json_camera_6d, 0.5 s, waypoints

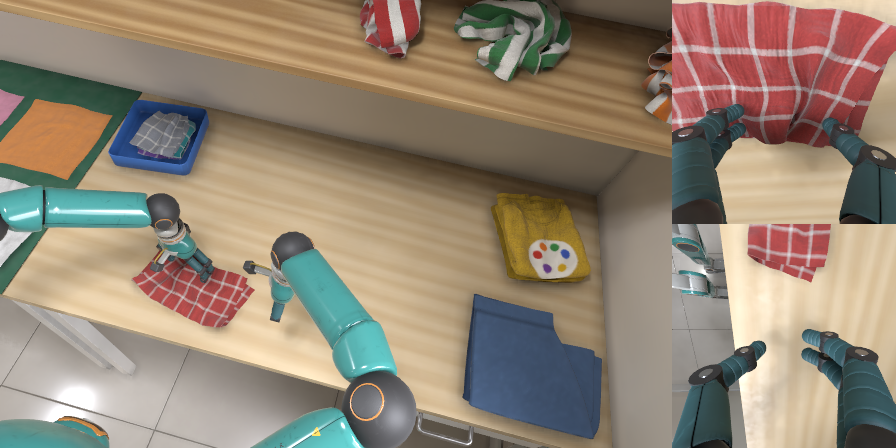R -117 158 990, -19 47 86, 20 -84 50, 39, tips 0 -29 146, 12 28 147, -12 27 146. L -360 101 1141, -4 54 84, -89 -39 22, 87, tips 0 53 146, 12 -51 147, -12 -52 147. Base. Camera 1842, 6 -53 -84
{"right": {"position": [-0.117, 0.158, 0.990], "rotation": [-0.962, -0.264, -0.068, 0.196, -0.843, 0.501], "gripper": 0.039, "thumb": [0.000, -0.029, 0.146], "index": [0.012, 0.028, 0.147], "middle": [-0.012, 0.027, 0.146]}, "left": {"position": [-0.360, 0.101, 1.141], "rotation": [-0.448, 0.742, -0.499, -0.893, -0.394, 0.215], "gripper": 0.087, "thumb": [0.000, 0.053, 0.146], "index": [0.012, -0.051, 0.147], "middle": [-0.012, -0.052, 0.147]}, "base": [0.000, 0.000, 0.000]}

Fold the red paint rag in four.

{"right": {"position": [-0.116, 0.158, 0.990], "rotation": [-0.962, -0.264, -0.068, 0.196, -0.843, 0.501], "gripper": 0.039, "thumb": [0.000, -0.029, 0.146], "index": [0.012, 0.028, 0.147], "middle": [-0.012, 0.027, 0.146]}, "left": {"position": [-0.360, 0.104, 1.144], "rotation": [-0.448, 0.742, -0.499, -0.893, -0.394, 0.215], "gripper": 0.088, "thumb": [0.000, 0.053, 0.146], "index": [0.012, -0.052, 0.147], "middle": [-0.012, -0.052, 0.146]}, "base": [0.000, 0.000, 0.000]}
